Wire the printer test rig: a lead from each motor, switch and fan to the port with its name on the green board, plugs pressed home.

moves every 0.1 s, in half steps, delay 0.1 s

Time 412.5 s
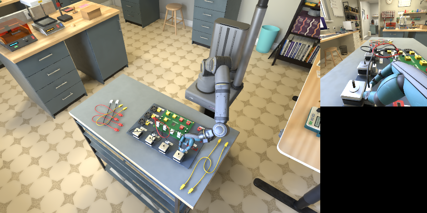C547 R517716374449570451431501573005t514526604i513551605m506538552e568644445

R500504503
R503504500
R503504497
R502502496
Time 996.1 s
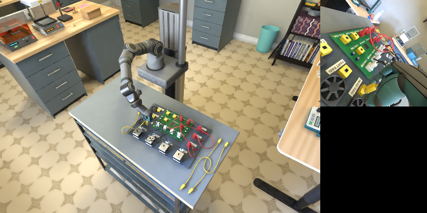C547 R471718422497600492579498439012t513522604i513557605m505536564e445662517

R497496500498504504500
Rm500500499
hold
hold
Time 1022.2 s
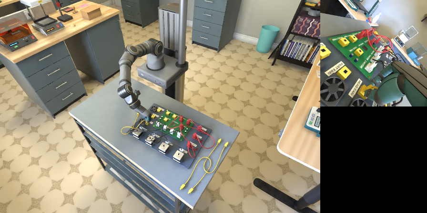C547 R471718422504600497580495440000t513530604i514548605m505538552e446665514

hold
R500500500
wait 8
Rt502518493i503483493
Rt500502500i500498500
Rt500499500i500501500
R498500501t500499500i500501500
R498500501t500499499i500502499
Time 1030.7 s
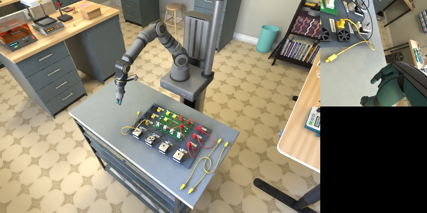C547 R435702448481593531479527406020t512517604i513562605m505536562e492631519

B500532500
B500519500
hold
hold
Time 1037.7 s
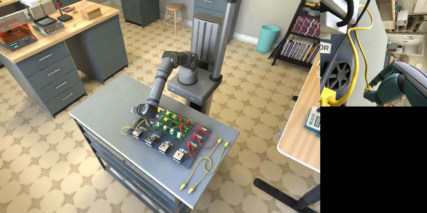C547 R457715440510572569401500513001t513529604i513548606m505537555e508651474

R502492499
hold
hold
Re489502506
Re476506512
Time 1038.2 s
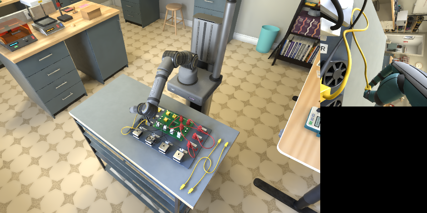C547 R457713440510572569401500513002t513529604i514549606m505538555e508651474

Re464510519
Re459514520
Re458518521
Re458524521
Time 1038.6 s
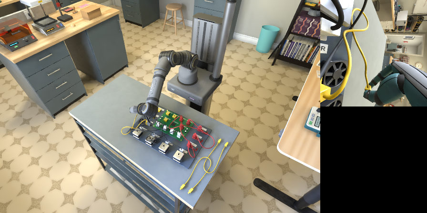C547 R457713440510571569401501513002t513529604i514549606m505538555e503652476

Re461526521
R500498503e464526519
R505486503494502502500e479502519
R514470502487504503500e499474521
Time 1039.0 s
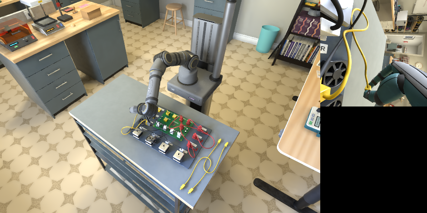C547 R457713440509572569401500513002t513529604i514549606m505538555e496656480

R527446501474508506500e522434531
R537430504464512506500e537414542
R543420506458514508500e543408553
R545422508457516507500t502508498i501491497
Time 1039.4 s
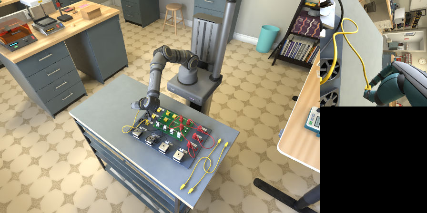C547 R462704440510583556402499518002t513529604i514549606m505538555e500644487

R546434506456516510500t502509497i501490496m500500499
R546450506456516510500t502511497i502489496
R548468505458514511500t501512496i502488495
R546482506458514511500t501513495i502487495m500500499
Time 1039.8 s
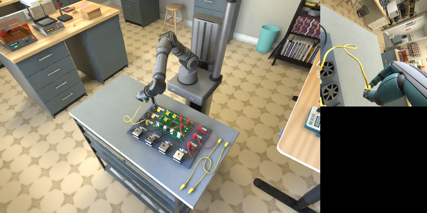C547 R470695440509594534403499526001t514529604i513548606m505538554e506634495

R546494506457514514500t501514495i502486495
R546500506457516514500
R548504505459516515500
R548504505459516515500
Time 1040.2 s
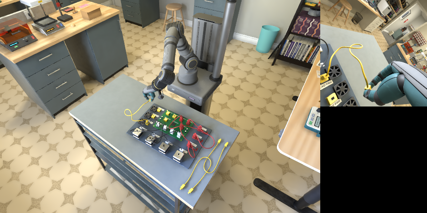C547 R478693440502600507406500535001t514529604i513548606m505538553e516625505

R548506505458514518500t500511496i502488495
R548506505458514518500t500507498i501492497
R548506505459514520500t500506499i501493498
R548506505459514520500
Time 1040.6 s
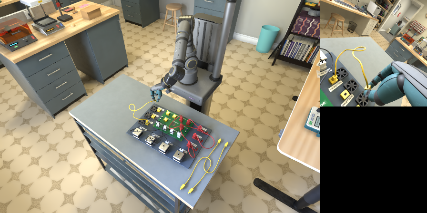C547 R486694440491598482410500543001t514529604i513548606m505538553e532620511

R547506504461514521500m500500501e597504522
R548508502461514521500
R547510504464514522500
R547514504465514520500e577518510
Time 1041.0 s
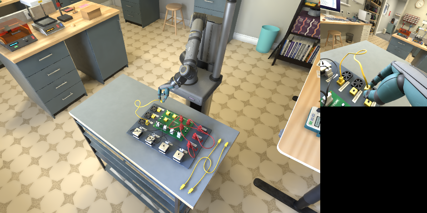C547 R494695440476588460414500551002t513529605i513549606m505538554e549620515

R537526504473512517500e572522496
R524538501480508514500e566524480
R511544501e545520474
R504540499e526514474
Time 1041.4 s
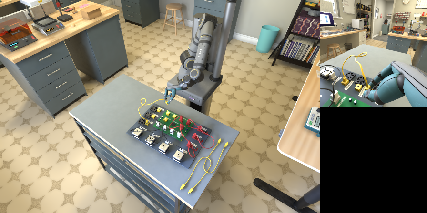C547 R502700440462575446418500557002t513529605i513549606m505538554e565625514

R500526500t500508497i501491497e509506482
Rt500507498i501493498e501502492
hold
R497500500500500500500t500506498
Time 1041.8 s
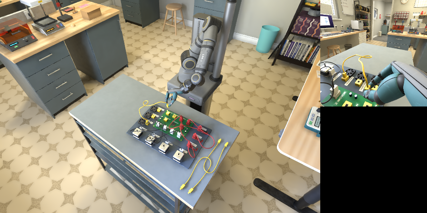C547 R502704440462575446418500558002t513529604i513549606m505538554e566626512

Ri501492497
hold
hold
R498502501498500501500i501494498m500499501
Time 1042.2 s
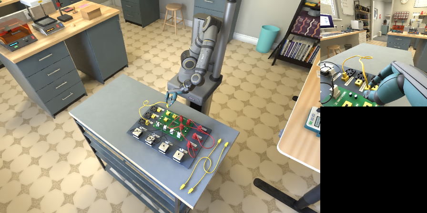C547 R502704440461575446418500558002t513528604i513548606m505538554e566626512

R498506501497500503500t500506498
R498508501
Rm500500501
Ri501495499
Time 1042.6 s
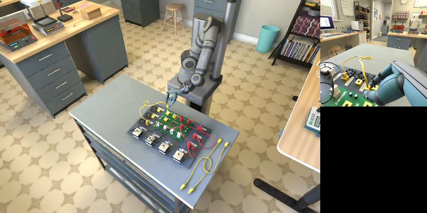C547 R502705440461573445418500558002t513528604i513548606m505537555e568627511

Rt500505499m500500501
Rm500500501
hold
hold
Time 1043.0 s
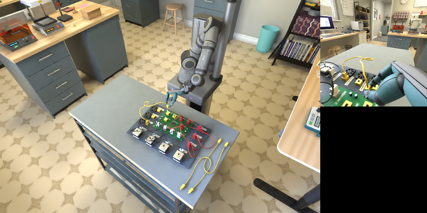C547 R502705440461573445418500558002t513529604i513549606m505537556e568627511

hold
R495498497 B499500500
R492498493 B496501500
R487500490 B493501500
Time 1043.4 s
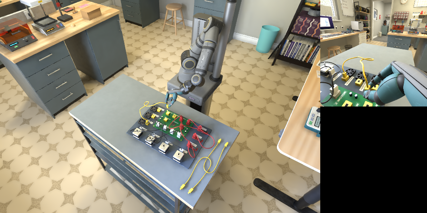C547 R502705440461573445418500558002t513529604i513549606m505537556e568627511

R484500487 B491502500
R479500484 B489502500
R475498479 B486502500
R474498477 B485502500
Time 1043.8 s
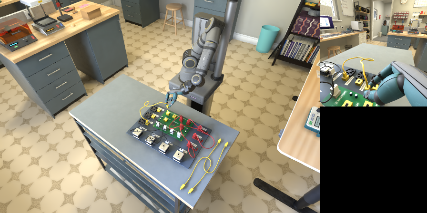C547 R502705440461574445418499558002t513529604i513549606m505537556e571627510

R471498477 B484502500
R471500474 B484502500
R471500474 B484502500
R474500477e491506473 B486502500
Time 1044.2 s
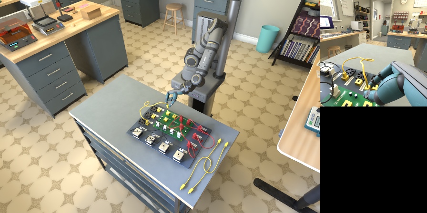C547 R502705440461573445418499558002t513529604i513549606m505537556e574628509

R475500479e490504478 B487502501
R478500482 B488502501
R482498487 B490501500
R486498488 B493501500
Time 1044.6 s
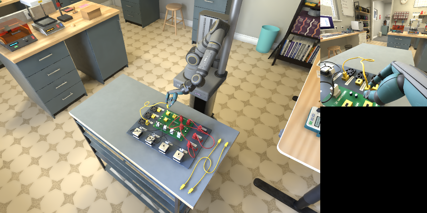C547 R502705440461573445418500557002t513529604i513549606m505537556e577629508

B496501500
hold
hold
R497500500
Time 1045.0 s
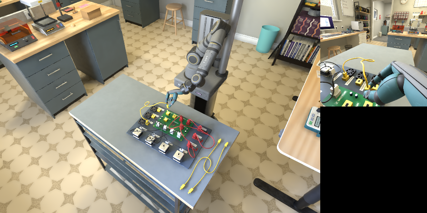C547 R502705440461573445418500557002t513529604i513549606m505537556e578630508

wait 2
R498504501t501506498i501493497
R498508501498500501500t501509497i501490496m500500499e518512493
R498516501495500504500m500500498e530522486
R499522498494500505500e537530483
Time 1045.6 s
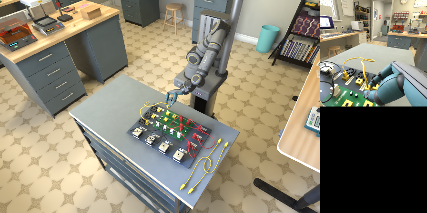C547 R502706440461573444418500557001t513529604i513548606m505537556e579631508

R499528498493500503500m500500498e538534480
R497528500493500503500m500501498e538536480
R498526501493498503500e535534482
R498524501e529532485
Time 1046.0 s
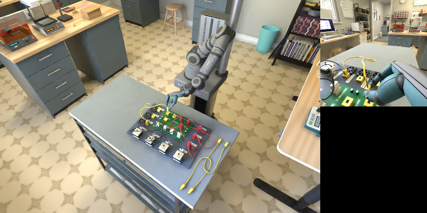C547 R502710440459570441418500557001t513529604i513548606m505537554e586637504

R498520501e523526487
R498516501
R498512501
R498510501e511514494
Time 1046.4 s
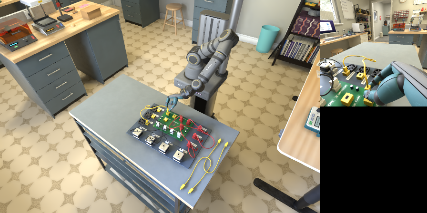C547 R502714440458568440418500557002t513529604i513548606m505538553e590641502

hold
R497504500500500500500
Rt500511496i502489496
Rt500513496i502487496
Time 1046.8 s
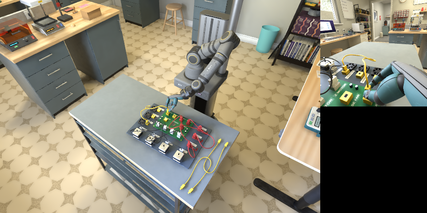C547 R502715440458568440418500557002t514529604i513548606m505538553e592643501

Rt501515495i503485495
Rt501516494i503483493
Rt501517493i503481492
Rt501518493i503480491
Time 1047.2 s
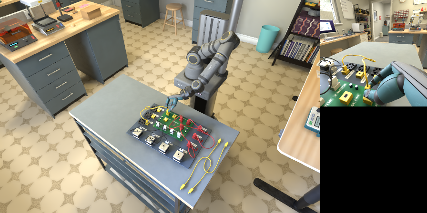C547 R502715440458568440418500557001t514530604i514548606m505538553e592643501

hold
hold
hold
R499500498508500494500t501517493i504482492e492492499
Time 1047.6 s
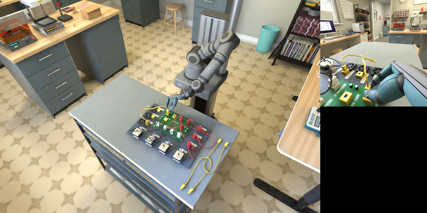C547 R502715440458568440418500557001t514530604i513548606m505538553e592643501

R497500497516500487500t501515495i503484494e473478499
R497498497526500481500t501513495i503485494
R496498495531500478500t500512496i502486495
R496498495534500475500t500511496i502487495
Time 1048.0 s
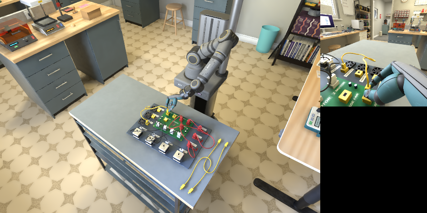C547 R502715440462575445418500557001t514530604i514548606m505538553e588640500

R493498495534500475500t500510497
R495498497534500475500i502488496
R496496495532500476500
R497498497522500482500t500510497i502489496
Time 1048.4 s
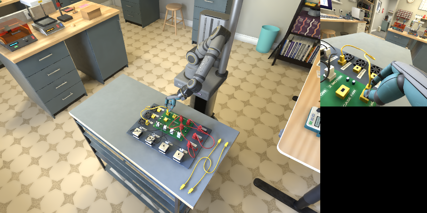C547 R502715439474589462418500557001t514530604i513548606m505538553e576634499

hold
Rt499506498i501492497
Rt500507498
Rt501508497i501491497
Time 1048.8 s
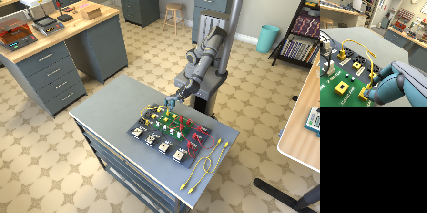C547 R502715439480594471418500557000t513530604i514547606m505538553e571633497

Rt501509497i502490497
R497500500503500497500
R496500498511504491500
R495498497523508484500
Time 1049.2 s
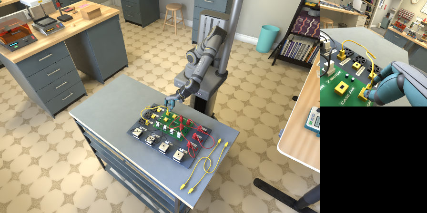C547 R502715439481594471418501557001t513529604i514549606m505538553e571633497

R495500494529510479500t500506498i500492497
R495500494532510476500t500504499i500494498m500499501
R496500495530510476500t500505499m500499502e480538449
R496500495528510477500t501506498i501493498
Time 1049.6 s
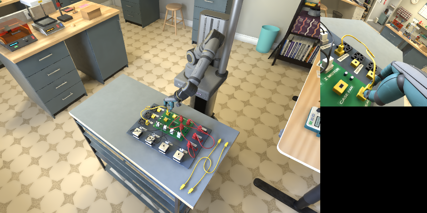C547 R502715439492599490422500562002t513529604i513548606m505537553e566638489

R497502497519508485500i501494498m500500502
hold
Ri501493498
Rt500507498i501492497
